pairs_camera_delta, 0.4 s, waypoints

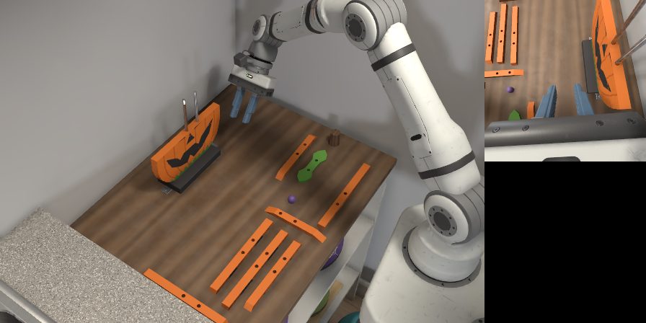R -4 -118 1475, -32 91 28, -82 -41 39, 28. Base. Camera 1168, 0 -68 -73

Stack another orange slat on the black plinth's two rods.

position x=+127 y=+81 z=-11 rotation rx=+14.0 ry=+8.2 rz=-9.1
